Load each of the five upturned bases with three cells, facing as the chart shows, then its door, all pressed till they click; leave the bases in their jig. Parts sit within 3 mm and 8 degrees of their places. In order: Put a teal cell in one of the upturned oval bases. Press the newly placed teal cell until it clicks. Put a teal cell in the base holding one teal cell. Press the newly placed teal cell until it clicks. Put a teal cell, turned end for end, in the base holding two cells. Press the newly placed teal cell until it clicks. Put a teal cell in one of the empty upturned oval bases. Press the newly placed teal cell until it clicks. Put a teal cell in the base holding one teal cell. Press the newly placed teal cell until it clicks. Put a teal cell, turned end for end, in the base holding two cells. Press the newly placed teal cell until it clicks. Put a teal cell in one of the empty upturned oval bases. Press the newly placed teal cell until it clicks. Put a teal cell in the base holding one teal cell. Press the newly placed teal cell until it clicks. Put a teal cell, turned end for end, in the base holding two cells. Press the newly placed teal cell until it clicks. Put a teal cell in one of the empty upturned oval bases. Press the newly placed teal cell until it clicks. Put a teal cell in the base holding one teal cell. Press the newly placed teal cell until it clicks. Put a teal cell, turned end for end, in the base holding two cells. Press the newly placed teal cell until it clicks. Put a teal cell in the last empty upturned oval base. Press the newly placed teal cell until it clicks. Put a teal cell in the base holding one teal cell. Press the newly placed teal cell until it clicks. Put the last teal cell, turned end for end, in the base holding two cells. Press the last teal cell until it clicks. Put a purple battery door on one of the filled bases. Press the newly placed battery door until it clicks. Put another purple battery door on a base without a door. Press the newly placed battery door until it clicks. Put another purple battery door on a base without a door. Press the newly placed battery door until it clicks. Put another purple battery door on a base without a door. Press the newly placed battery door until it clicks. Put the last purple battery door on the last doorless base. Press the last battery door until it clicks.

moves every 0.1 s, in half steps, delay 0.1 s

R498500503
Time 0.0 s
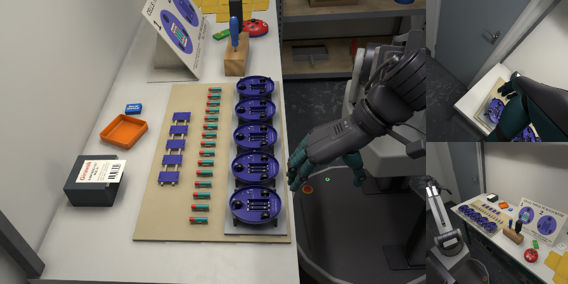C544 R540637358500600500400500500093t515490622i521603619m504605623r487605619l472601598e574600383

R499496502
R499488502e501488498
R498476503e501478498
R496466502e500468497
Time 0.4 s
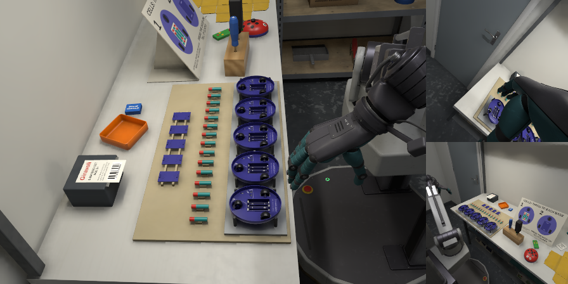C544 R540634358500600500400500500093t515490622i521603619m504605623r487605619l472601598e574597383

R497458500e500458497
R499448502e501450498
R498452503e501454498
R498456503e501458498
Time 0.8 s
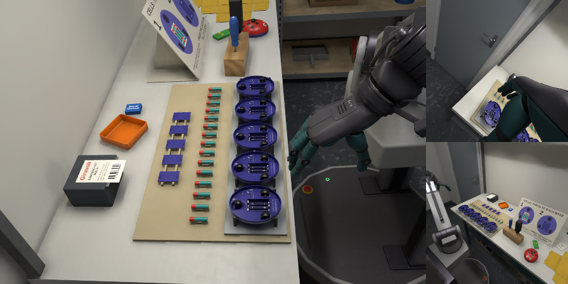C544 R540624358500600500400500500093t515490622i521603619m504605623r487605619l472601598e574587383

R498462503e501462498
R499458502e501458498
R499456502e501456498
R498456503e501458498
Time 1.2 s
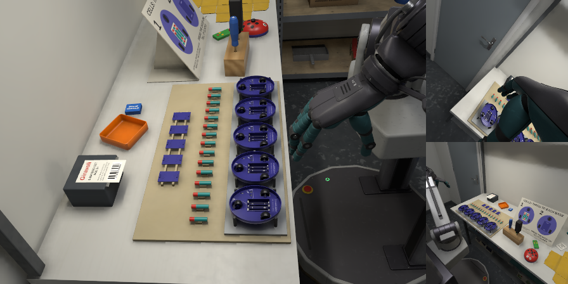C544 R540615358500600500400500500093t515490622i521603619m504605623r487605619l472601598e574578383

R498460503e498462499
R498460503e501462498
R498462503e501464498
R498464503e501466498
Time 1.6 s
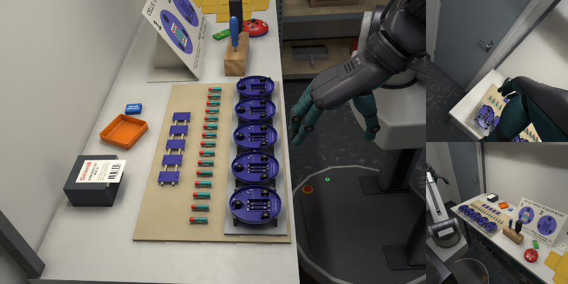C544 R540606358500600500400500500093t515490622i521603619m504605623r487605619l472601598e574569383

R497466500e500466497
R497462500e500462497
R498458503e501458498
R498456503e501458498
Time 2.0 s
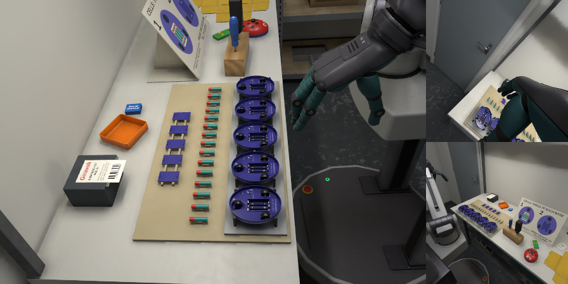C544 R540598358500600500400500500093t515490622i521603619m504605623r487605619l472601598e574561383

R498458503e501460498
R498464503e500464500
R498472503e503470500
R498484503
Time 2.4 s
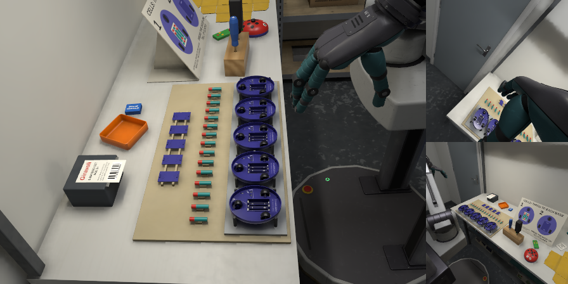C544 R540590358500600500400500500093t515490622i521603619m504605623r487605619l472601598e574553383

hold
hold
hold
hold
hold
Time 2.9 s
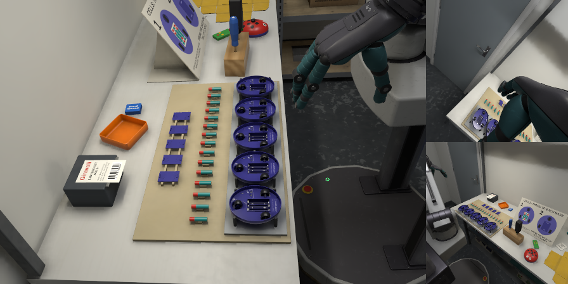C544 R540590358500600500400500500093t515490622i521603619m504605623r487605619l472601598e574552383

B498503499
B493508498
B487514497
B482520495
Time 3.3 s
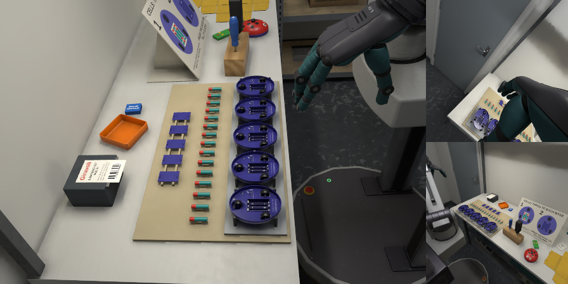C544 R542590355500600500400500500093t515490622i521603619m504605623r487605619l472601598e577552379

B478525493
B475529492
B472533491
B471535491
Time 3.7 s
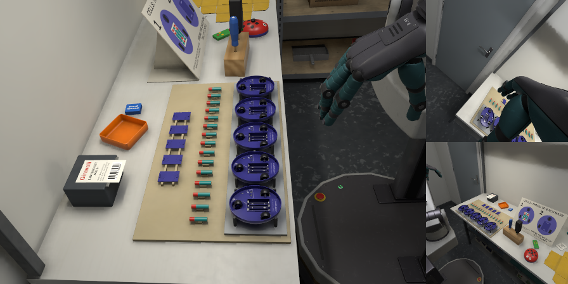C544 R550590344500600500400500503093t515490622i521603619m504605623r487605619l472601598e585552368

B470536491
B470535491
B472532492
R496498505 B474529492
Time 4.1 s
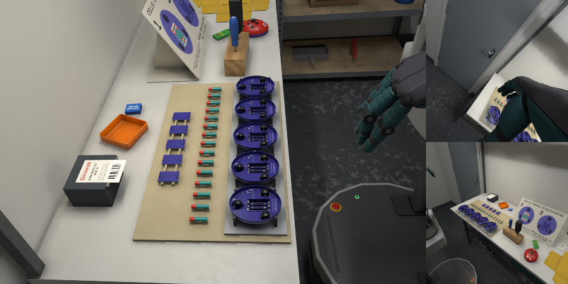C544 R559590331500600500400500505093t515490622i521603619m504605623r487605619l472601598e595552354

B478525493
B483520495
B488514497
B494507498
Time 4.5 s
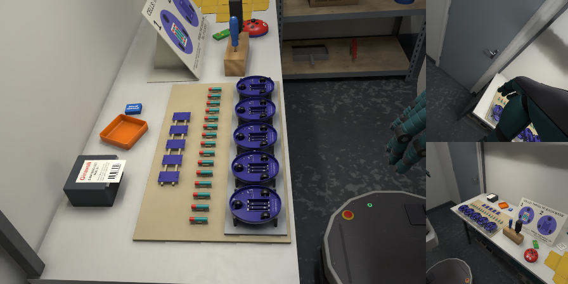C544 R565590322500600500400500507093t515490622i521603619m504605623r487605619l472601598e600552346

hold
hold
hold
hold
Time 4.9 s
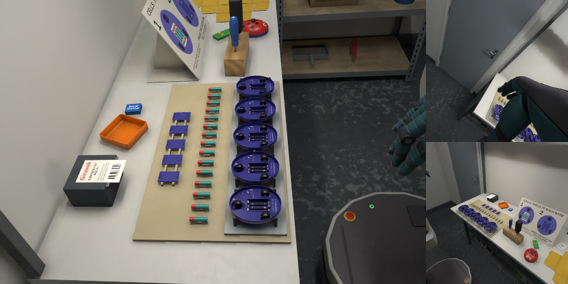C544 R564590323500600500400500507093t515490622i521603619m504605623r487605619l472601598e601552345

hold
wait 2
Rm500499500
Ri498500500m500485501r500493502l500498501
Ri496500500m500461494r500464501l501481507
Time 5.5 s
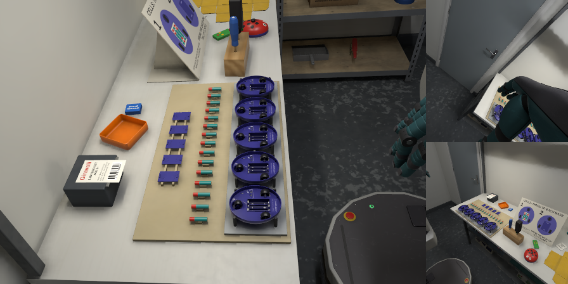C544 R565590322500600500400500507093t515490622i521603619m504601623r487604620l472601599e601552345

Ri495500500m501443477r501442485l504457503
Rm502450466r503440464l509440482
Rm502472471r504463462l509453467
Rr503485473
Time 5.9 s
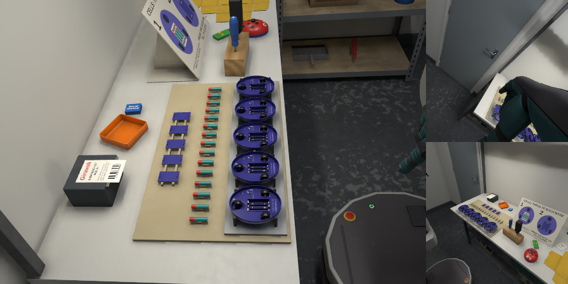C544 R565590322500600500400500507066t515490622i516603619m506539593r490535591l479539587e601552345

Rm501497494l502495488
Rr500499495l502498494
R489506511500502500500t500504500i500497501r500500497
R474518523500506500500t500508500i499494502
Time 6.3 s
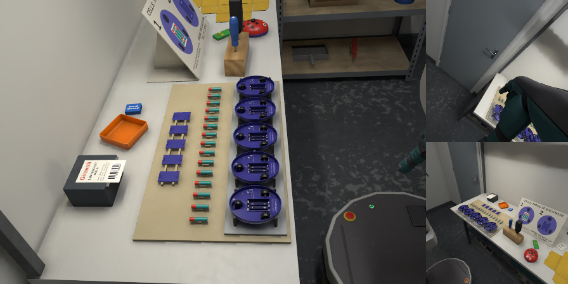C544 R563591324500600500400500508062t515492622i516602619m507536587r491532579l482532571e600553345

R456532537500512500500t500510500i499491503
R438544550500518500500t500510500i499490503
R429550559500524500500t500511500i500490502
R425550563500526500500t500511500i500490502
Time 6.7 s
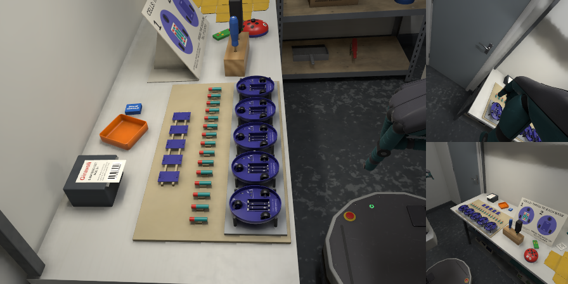C544 R552600333501600500402500521045t515504622i515591622m507536587r491532578l482532571e590560351

R424548565499528502500t500510500i500489501
R423548567500530503500t500507500i500489501
R422550564502530501500t500506500i500489500
R421548565500532500500t500504500i500490500
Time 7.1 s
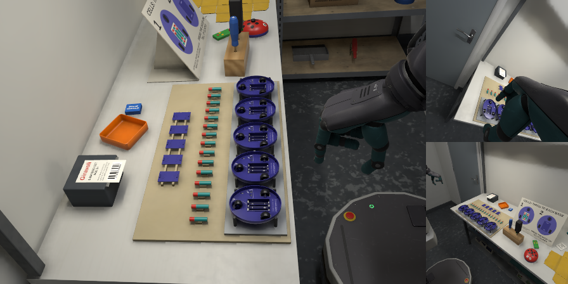C544 R535611347500600500409500541027t515514622i515577623m507536587r491532578l482532571e576570358

R421546565500534500500t500505500i500494500
R421548565502534501500t500507500i500494500
R421550565502536501500t500508500i500493500
R421550565502538501500t500508500
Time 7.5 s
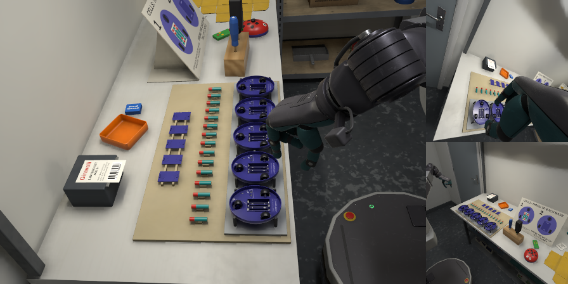C544 R516623363501600500425501566013t515523622i515567623m507536587r491532578l482532571e560578363

R421550565502538501500t500504500
R421550565502538501500t500505500
R424552565502538501500t500502499i500497500
R424554565500540503500t500509497i501491498m500499497r500499497l501500498
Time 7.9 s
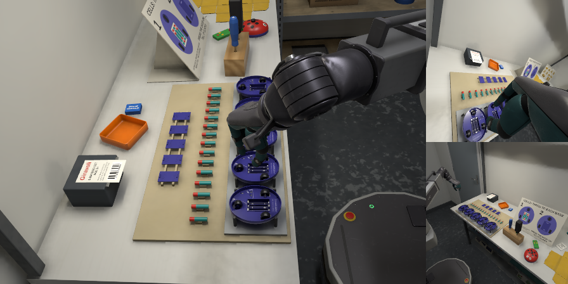C544 R502633375501600500444501583008t515528622i515564623m507536587r491532578l482532571e540587369

R424556562500542503500t500501500i500501500m499500500r500499500l500501500
R425558561500542500500t500500501
R429564559500542500500m500501501r500500501
R433568557502544501500l501500501
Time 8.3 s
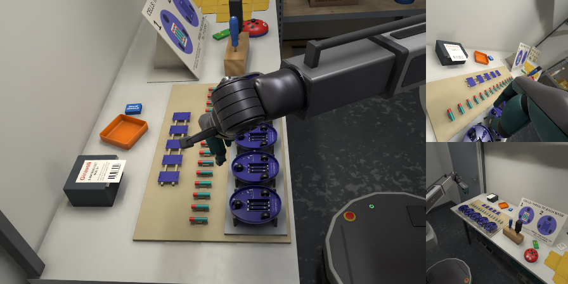C544 R484649390501600500477501597006t515530622i515565622m506537587r492531578l481533570e519598375

R441572550502542501500
R452574539500538500500
R469566527500530500500
R482552516502522501500
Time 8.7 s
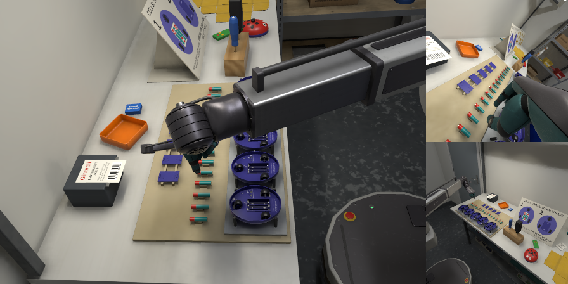C544 R476662396501600500502500600007t515530622i515565622m506537587r492531578l482532571e502612379

R494532508500512500500
hold
R500502503
R499500502
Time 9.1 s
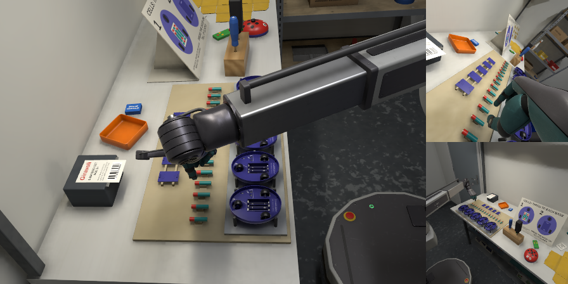C544 R475667397501600500507500600007t515530622i515565622m506537587r492531578l482532571e500615380

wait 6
R499500504
hold
hold
R499502502
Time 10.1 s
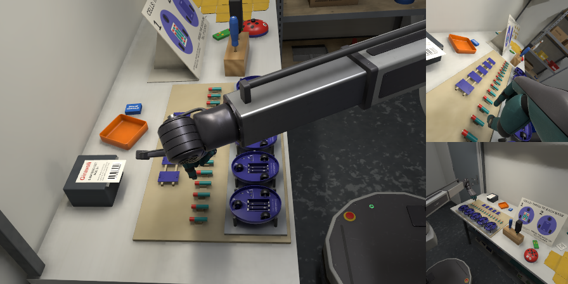C544 R475667398501600500507500600007t515530622i515565622m506537587r492531578l482532571e500615380

R499520502
R499542502
R497556500
R497560500500502503500
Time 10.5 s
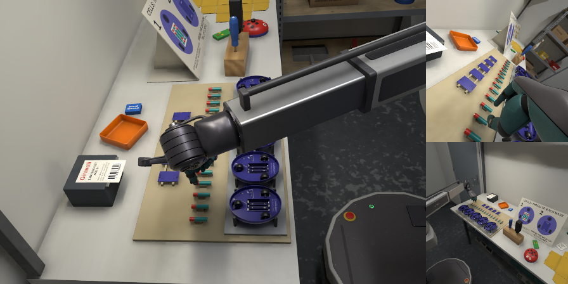C544 R475675397501600500507500600007t515530622i515565622m506537587r492531578l482532571e499622380

R499566502
R499566502500500500500t500503500i500502501
R499546502i500499500
R499524502i500498500
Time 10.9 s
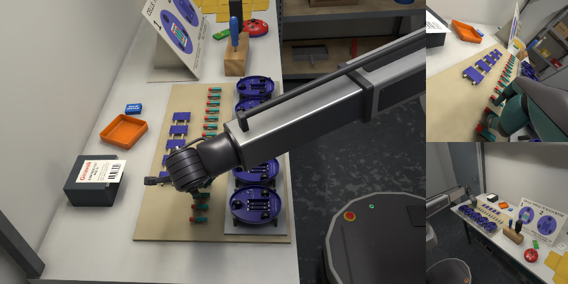C544 R474688397500600500507500600005t515532622i515566623m506537587r492531578l482532571e499634379

R500508503i499500500
Rt500506498i500496499m500499498r500500498l500500499
Rt500501500i500499500m500499500r500500499l500500501
Rt500504500i501498500m500500501l500500501
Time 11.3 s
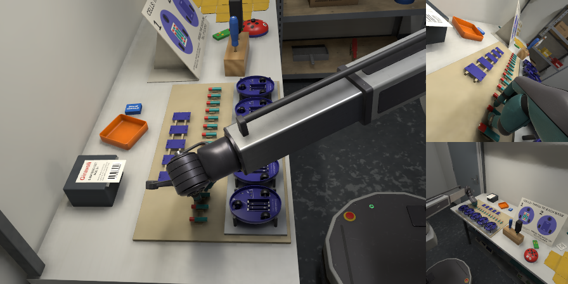C544 R475689397500600500507500600000t515535622i516563622m506536586r492531578l482532570e499635379

Ri500501500
Rt500504500i500498500
Rt500499500i500496499
Ri501495499l501500500
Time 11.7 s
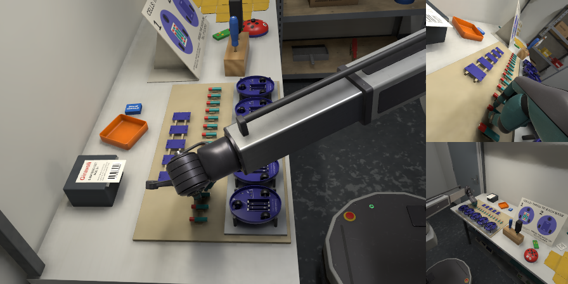C544 R475689397500600500507500600000t515536622i516560622m506536587r492531578l482532571e499635379

hold
Ri500504501
Ri499504501
Ri499502500
